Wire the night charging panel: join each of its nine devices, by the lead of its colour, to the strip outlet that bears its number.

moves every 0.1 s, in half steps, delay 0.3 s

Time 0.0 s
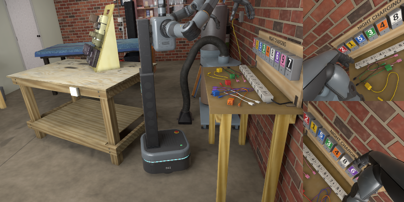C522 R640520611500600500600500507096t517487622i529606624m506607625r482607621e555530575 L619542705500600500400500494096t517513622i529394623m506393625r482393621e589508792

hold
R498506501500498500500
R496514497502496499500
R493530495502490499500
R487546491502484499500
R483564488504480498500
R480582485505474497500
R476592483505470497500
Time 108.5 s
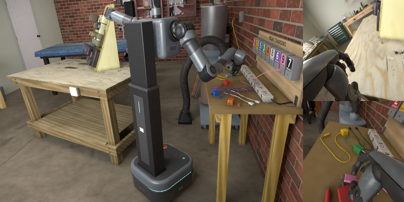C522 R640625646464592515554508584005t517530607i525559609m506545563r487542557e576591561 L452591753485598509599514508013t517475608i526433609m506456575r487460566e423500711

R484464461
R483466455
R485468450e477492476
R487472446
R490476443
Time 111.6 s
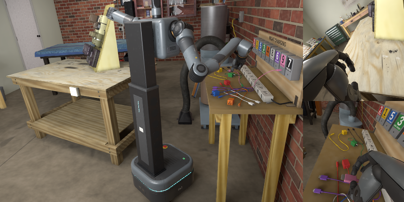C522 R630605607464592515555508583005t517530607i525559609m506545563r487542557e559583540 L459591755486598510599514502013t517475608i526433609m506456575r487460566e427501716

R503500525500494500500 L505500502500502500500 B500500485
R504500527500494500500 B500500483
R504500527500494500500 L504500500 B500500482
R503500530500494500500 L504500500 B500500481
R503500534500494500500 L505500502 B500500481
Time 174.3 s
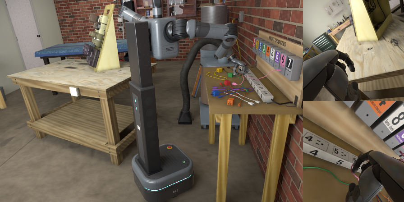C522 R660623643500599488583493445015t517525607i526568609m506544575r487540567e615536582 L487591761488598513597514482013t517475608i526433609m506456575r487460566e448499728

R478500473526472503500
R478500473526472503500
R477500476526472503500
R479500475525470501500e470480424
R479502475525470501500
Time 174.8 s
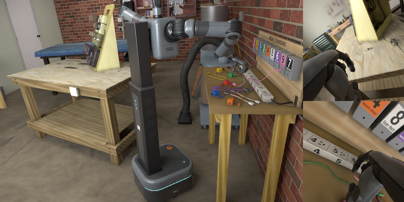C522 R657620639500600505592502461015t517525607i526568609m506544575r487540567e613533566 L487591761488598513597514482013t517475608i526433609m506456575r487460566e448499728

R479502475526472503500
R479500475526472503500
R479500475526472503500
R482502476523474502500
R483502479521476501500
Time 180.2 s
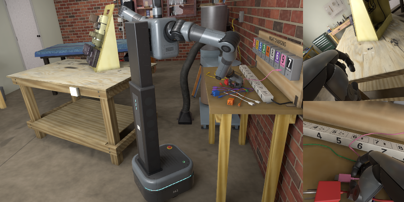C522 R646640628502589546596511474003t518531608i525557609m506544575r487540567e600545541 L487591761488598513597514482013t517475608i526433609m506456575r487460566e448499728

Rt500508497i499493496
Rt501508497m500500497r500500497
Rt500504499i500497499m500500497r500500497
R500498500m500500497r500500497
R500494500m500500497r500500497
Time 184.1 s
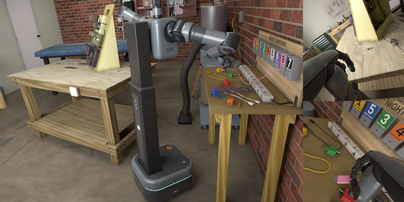C522 R634611650501600506595497532000t517536607i524551608m506544566r487541559e603551549 L487591761488598513597514482013t517475608i526433609m506456575r487460566e448500728

R514464469460488459500m500500501r500500501e440606527
R519468448463498460500m500500502e428596517
R521474432465504464500r500500502e422582509
R517482421466510467500m500500502e416570501
R514488409469516468500e411560494
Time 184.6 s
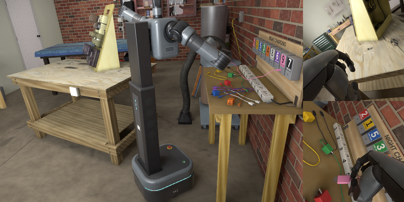C522 R638601645535590473585482549000t517536607i524551608m506544568r487541560e590578557 L487591761488598513597514482013t517475608i526433609m506456575r487460566e448500728

R509492398471522472500e408552489
R500498389471526476500e406542485
R490502387473530480500e406532485
R483504391476530483500e412522487
R478504400480528487500e420516490
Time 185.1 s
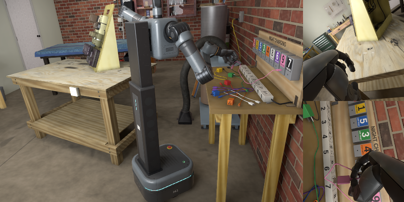C522 R642597621547570446587474542000t517536607i524551608m506544570r487541562e571592556 L487591761488598513597514482013t517475608i526433609m506456575r487460566e448500728

R476506409482528491500e428510493
R472506420485526492500e437506497
R474504433486522494500e446504499
R477504449489518496500e460504499
R483502464495512498500e472502502
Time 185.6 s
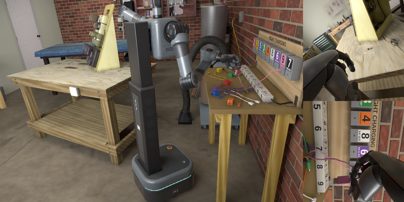C522 R635598589534552421593470521000t517536607i524551608m506544570r487541562e544598552 L487591761488598513597514482013t517475608i526433609m506456575r487460566e448499728

R490502478497508499500e483500502
R497500493497504499500
hold
hold
R500500500m500500499r500500499
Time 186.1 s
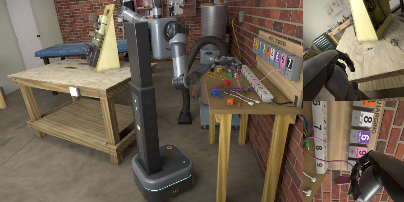C522 R630599580526546415594469512000t517536607i524551608m506544570r487541562e537598552 L487591761488598513597514482013t517475608i526433609m506456575r487460566e448500728

Rm500500498
R501502493500504500500
R501502484500510500500r500500499
R502504468500518500500
R506506453500526500500
R510510438498534501500
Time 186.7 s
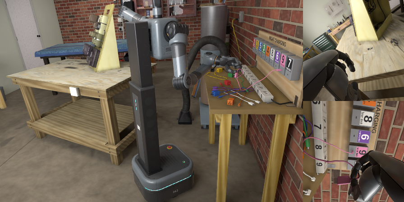C522 R631599580525546415595469512000t517536607i524551608m506544568r487541561e538598552 L487591761488598513597514482013t517475608i526433609m506456575r487460566e448500728

R515512426498540501500
R523512420500542500500
R530512419500540500500
R538510431498534501500
R543508446498526501500m500500501r500500501
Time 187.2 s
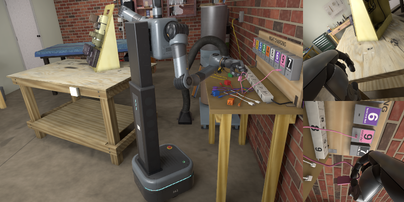C522 R632601566502545411594470486000t517536607i524551608m506544568r487541560e540600556 L487591761488598513597514482013t517475608i526433609m506456575r487460566e448500728

R548506466500520500500
R551504486500516500500e554500538
R553504508500512500500m500500501r500500501e556498546
R552504524500508500500
R551502533499506498500
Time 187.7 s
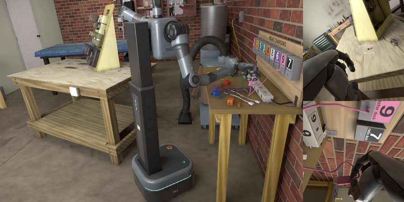C522 R641604549475545414586470459000t517536607i524551608m506544569r487541561e553600562 L487591761488598513597514482013t517475608i526433609m506456575r487460566e448500728

R546502535499506498500
R537502531500506500500
R530502525m500500501
R522500518502502499500
R514500511
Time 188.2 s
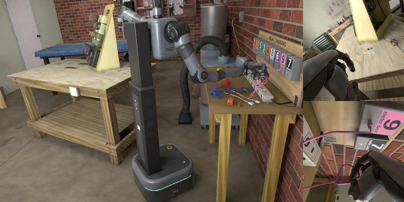C522 R655605555467545417582470451000t517536607i524551608m506544569r487541562e569598573 L487591761488598513597514482013t517475608i526433609m506456575r487460566e448500728

Rm500500499r500500499
Rm500500498
hold
R500500500m500500498r500500499
hold
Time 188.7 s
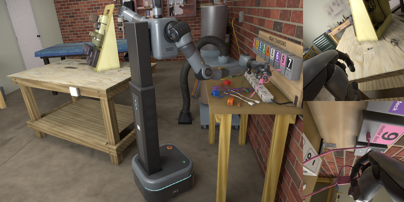C522 R660605560465545418581470449000t517536607i524551608m506544570r487541561e575595578 L487591761488598513597514482013t517475608i526433609m506456575r487460566e448500728

R504504500499500498500
R508510498499500494500
R515518495498502487500
R522524494498502483500
R524530495498502481500
R524532495499500480500
R518532496500500487500
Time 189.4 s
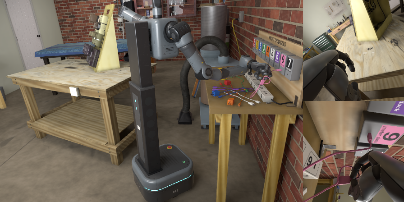C522 R662607559467546418579466449000t517536607i524551608m506544567r487541560e576595578 L487591761488598513597514482013t517475608i526433609m506456575r487460566e448500728

R510528497500500491500
R506522499m500500501
R502514499500500500500r500500501
R500506500
hold
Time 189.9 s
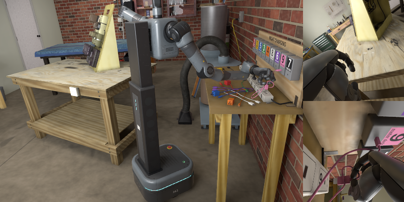C522 R667616558473550417573454449000t517536607i524551608m506544567r487541560e579593580 L487591761488598513597514482013t517475608i526433609m506456575r487460566e448500728

hold
R500504500m500500499r500500499
R500510500
R500512500
R500510500
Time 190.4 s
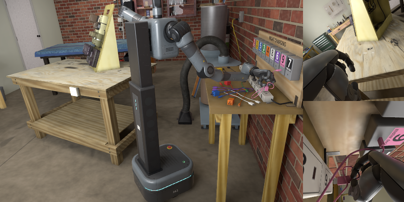C522 R667618558473550417573454449000t517536607i524551608m506544568r487541561e579593581 L487591761488598513597514482013t517475608i526433609m506456575r487460566e448500728

R502508504
R503506505
R503504505
R502504504
Rm500500501
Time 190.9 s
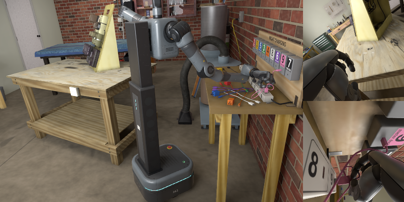C522 R668620559473549417573454449000t516536607i524551608m506544567r487541560e580593582 L487591761488598513597514482013t517475608i526433609m506456575r487460566e448500728

Rr500500501
hold
Rm500500501
R502504499m500500502r500500501
R502508499r500500501
R501512497
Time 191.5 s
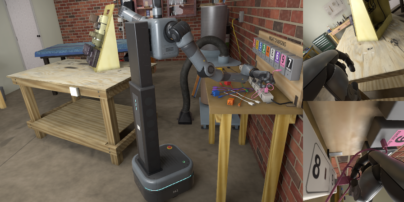C522 R668620560473550417573454449000t516536607i524551608m506544568r487541561e580592582 L487591761488598513597514482013t517475608i526433609m506456575r487460566e448500728

Ri500497499r500500501
Rt502504499i500496499
Ri500495498
Rt502505499m500500499r500500499
Rt502506498i499494497
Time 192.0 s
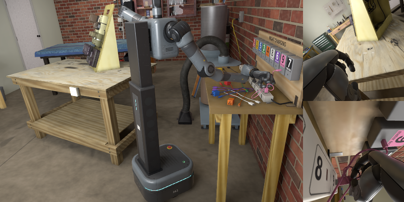C522 R668620560473550417572454449000t516536607i524551608m506544570r487541562e580592583 L487591761488598513597514482013t517475608i526433609m506456575r487460566e448500728

R498512496
R497514495t502507497i499492496m500500499r500500499
R497518495
R497520495t502508496i499491495m500500498r500500499
R497518495
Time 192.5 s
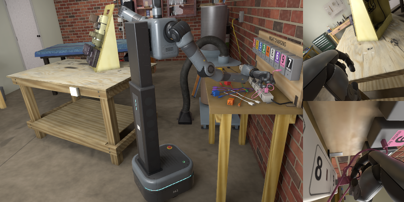C522 R668620560473550417572454449000t516537607i524551608m506544569r487541561e580592583 L487591761488598513597514482013t517475608i526433609m506456575r487460566e448500728

Rt503509496i499490495r500501499
hold
Rt503510495i499489494m500500499r500501498
Rt503511494i499488493
R497520495
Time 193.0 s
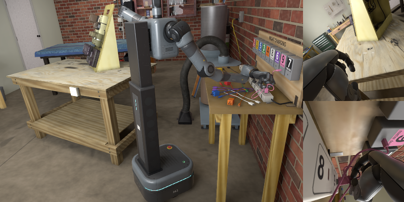C522 R668621559474550417572453449000t516538607i524551608m506544567r487542560e580592582 L486591761488598513597514482013t517475608i526433609m506456575r487460566e448500728

R497522495t503512494i499487492
R496524495m500500499
R496520497t504513493i499486491
hold
hold
Rt504514492i499484490m500501499r500500499
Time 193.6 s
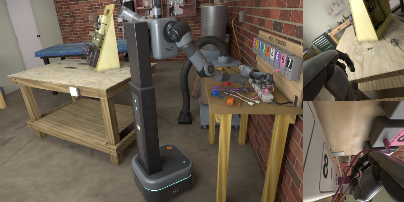C522 R668622559474550417572453449000t516538607i524551608m506544566r487542558e580592583 L487591761488598513597514482013t517475608i526433609m506456575r487460566e448500728

hold
Rt504515491i499484489
R497516495t504513492i499485490m500500499r500501499
R498514496t504512493i499486491
R499508498501502502500t503511494i499487492m500500499
R499502498500500500500i499488493
R500498500t503510494
R500496500
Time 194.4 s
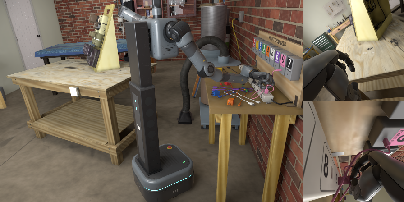C522 R668622559473550417572453449000t516538607i524551608m506545564r486543557e580592583 L487591761488598513597514482013t517475608i526433609m506456575r487460566e448500728

Rt503509495i499490494
Rt502506497i499494496m500500499r500500499
Rt502507497i499493496
Rt502508496i499492495
hold
R498498501t502504497i500498497m500499503r500499503
Rt502494500i501510500m500498507r500499505
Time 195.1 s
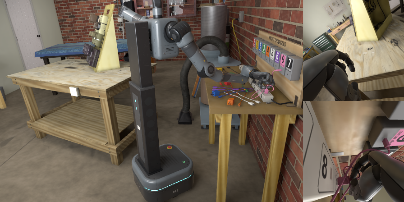C522 R668622559474550417572453449000t516537608i524550609m506545563r486543556e580592582 L487591761488598513597514482013t517475608i526433609m506456575r487460566e448500728

Rt501487501i501518500m500499507r500498508
Rt501486502i502519501m500499508
Rm500501506r500499505
Rt500497499i500504500r500499503
hold
Ri500499500m500500501
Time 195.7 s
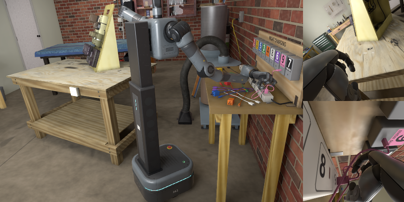C522 R668621559474550417572453449014t517525609i526568609m506543572r487541564e580592582 L487591761488598513597514482013t517475608i526433609m506456575r487460566e448500728

Rr500500501
hold
R502496504
R502490508
R506484517
R507478523
R508474525
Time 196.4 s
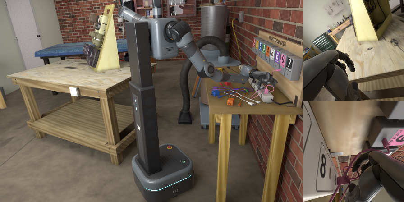C522 R668621560474550417572453449016t517524607i526569609m506544575r487540567e580592582 L487591761488598513597514482013t517475608i526433609m506456575r487460566e448500728

R508474525
R507482519
R503488512
R503494505
hold
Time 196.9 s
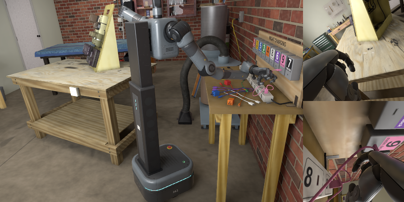C522 R670615565474550417572453449016t517524607i526569609m506544575r487540567e582591585 L487591761488598513597514482013t517475608i526433609m506456575r487460566e448500728

hold
hold
R496498500
R492494502
R486488502
R482484504
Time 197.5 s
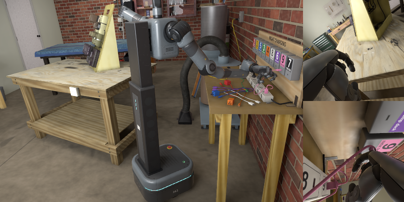C522 R670614567474550417572453449016t517524607i526569609m506544575r487540567e583590586 L487591761488598513597514482013t517475608i526433609m506456575r487460566e448500728

R480484505
R478484504
R478482504
R480484505
R487488504
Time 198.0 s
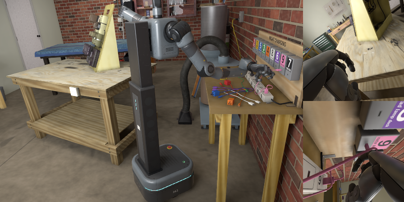C522 R666611568474550417572453449016t517524607i526569609m506544575r487540567e580592585 L487591761488598513597514482013t517475608i526433609m506456575r487460566e448500728

R490492503
hold
hold
hold
R496496497
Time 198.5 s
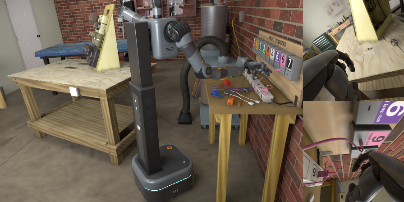C522 R662607569474550417572453449016t517524607i526569609m506544575r487540567e576594583 L487591761488598513597514482013t517475608i526433609m506456575r487460566e448500728

R490494494
R480490487
R473484482
R466478476e468514484
R458474474e459518489
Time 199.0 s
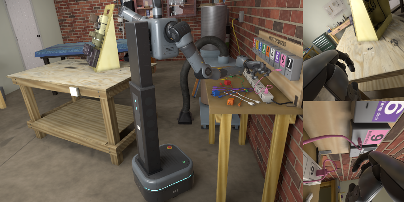C522 R660606568474550417572453449016t517524607i526569609m506544575r487540567e575595582 L487591761488598513597514482013t517475608i526433609m506456575r487460566e448500728

R451470468e454518482
R448466465
R449468467
R455472471
R464476475
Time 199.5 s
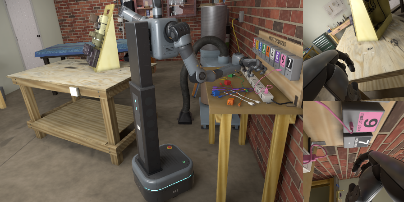C522 R649599561474550418572453449016t517524607i526569609m506544575r487540567e566599578 L487591761488598513597514482013t517475608i526433609m506456575r487460566e448500728

R473482480
R480488487
R488492493
hold
hold
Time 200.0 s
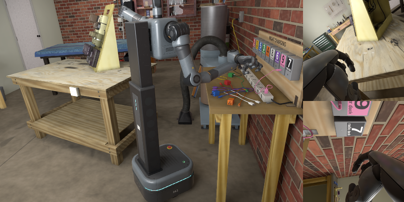C522 R639593554474550417572453449016t517524607i526569609m506544575r487540567e556601571 L487591761488598513597514482013t517475608i526433609m506456575r487460566e448500728

hold
B500500497
B500500491
B500500481
B500500471
R501500497500502500500 B500500462
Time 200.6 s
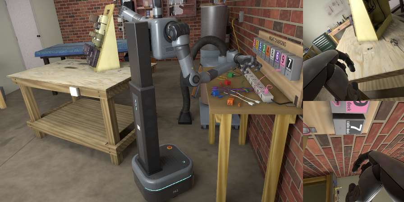C522 R637592552473550418572453448016t517524607i526569609m506544575r487540567e555601570 L488591761488598513597514481013t517475608i526433609m506456575r487460566e449500729

R500500496 L504500498 B500500454
B500500446
B500500440
L500498500 B500500434
R497502499 B500500429
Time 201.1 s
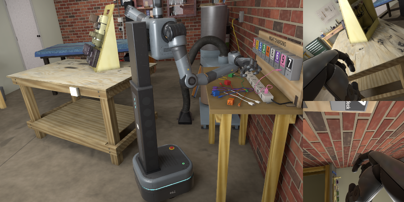C522 R625592532460550423563453438016t517524607i526569609m506544575r487540567e546601562 L509591761490598514593514467013t517475608i526433609m506456575r487460566e465500735

L502500499 B500500424
R499500498 B500500420
B500500418
B500500418
B500500418
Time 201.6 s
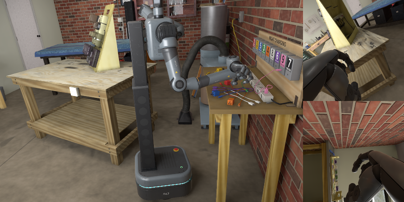C522 R599592505443550434546453425016t517524607i526569609m506544575r487540567e532601554 L542591755494598516583514446013t517475608i526433609m506456575r487460566e490500740

B500500419
B500500422
B500500426
B500500431
B500500437
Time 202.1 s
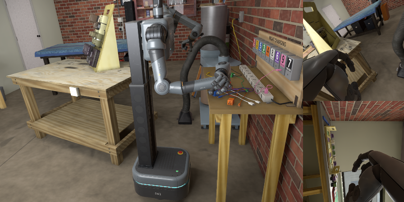C522 R554592479425550457518453414016t517524607i526569609m506544575r487540567e505601547 L583591734500598517560514422013t517475608i526433609m506456575r487460566e532500736

B500500444
R501500502 B500500451
L499500503 B500500459
B500500468
R503498501 B500500478
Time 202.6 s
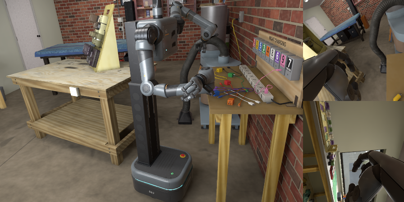C522 R522592470417550474500453412016t517524607i526569609m506544575r487540567e490601548 L604591714503598517542514411013t517475608i526433609m506456575r487460566e553500728

L498500501 B500500487
R503500501 L497500504
L499500503
hold
hold
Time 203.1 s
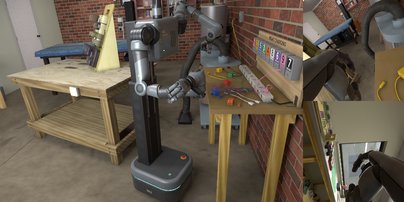C522 R508592469415550482492453412016t517524607i526569609m506544575r487540567e482601549 L612591704505598517534514407013t517475608i526433609m506456575r487460566e564500721

hold
L502502490500502500500i500501500
L503504479499504498500t501497499i500504499m500500499r500500499
L508508461496508497500t500499500i500501500m500500501r500500501
L512512443496514497500
L515514421496518495500i500499500m500500501r500500501
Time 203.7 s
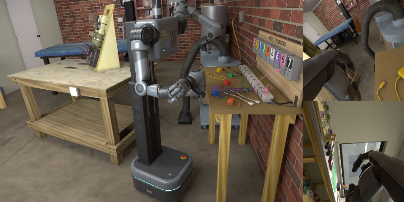C522 R509592469415550482492453412016t517524607i526569609m506544575r487540567e482601549 L612591703505598517533514407013t517474608i526433609m506456575r487460566e565500721

L517518407493520495500
L519520397493522495500
L520520395493524495500
L520520395493524495500
L519520397492522493500
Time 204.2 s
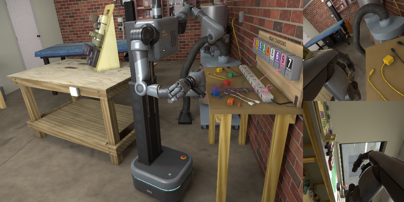C522 R509592469415550481492453412016t517524607i526569609m506544575r487540567e482601549 L615594687511599512521509403011t517473608i526434609m506456575r487460567e578503718

L519520397492524493500
L519520397493524495500e571528435
L520520395493524495500e566526426
L520520395492524493500
L519520397492524493500
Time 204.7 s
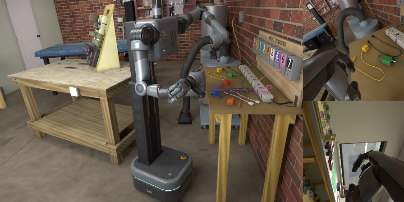C522 R509592469415550482492453412016t517524607i526569609m506544575r487540567e482601549 L621600655518598502497502400012t517473608i526434609m506456575r487460567e605513701

L519520397493524495500
L519520397493524495500
L521520397492522493500
L521520397492522493500
L521520397492524493500
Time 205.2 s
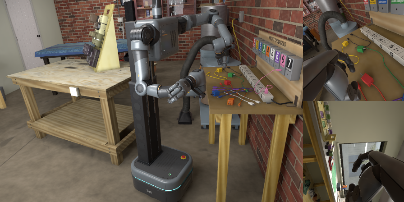C522 R509592469415550482492453412016t517524607i526569609m506544575r487540567e482601549 L627606626523597491475497403012t517473608i526434609m506456575r487460567e618522680

L521520397492524493500
L519520397492524493500
L520520399493524495500
L522520398493524495500
L522520398492524493500
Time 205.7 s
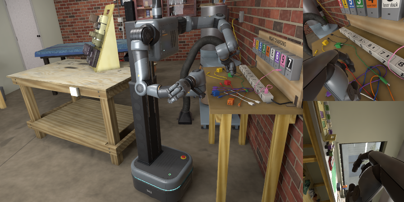C522 R509592469415550482492453412016t517524607i526569609m506544575r487540567e482601549 L632611600525595481457494410012t517473608i526434609m506456575r487460567e622527663

L522520398492524493500
L523522405492524493500
L524524413493522495500
L523530429493518495500
L523536447494514496500
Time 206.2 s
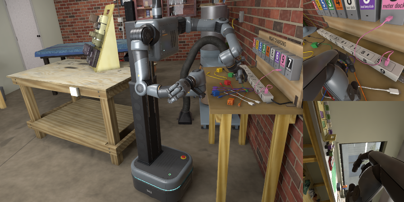C522 R509592469415550482492453412016t517524607i526569609m506544575r487540567e482601549 L638617572525592470438491422012t517473608i526434609m506456575r487460567e621534644

L521536470496510497500
L518534487498506496500
L514526498499504498500
L507516501
L505508502
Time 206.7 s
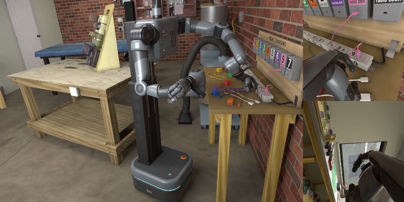C522 R509592469415550482492453412016t517524607i526569609m506544575r487540567e482601549 L644626553523589462426491433012t517473608i526434609m506456575r487460567e617541632

hold
hold
hold
L502506504
L504514505
